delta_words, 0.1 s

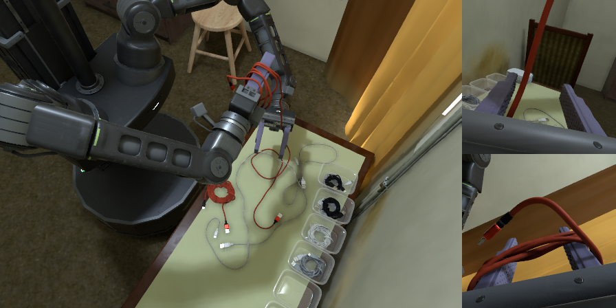R 75 537 517, 45 -14 88, 9 -98 -20, 59. L 109 822 465, -24 0 -97, -97 0 24, 62. Camera 1045, 0 87 48, 100 0 0

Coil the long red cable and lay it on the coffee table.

R right 0 open 1 L right 7 away 10 tipaway 0
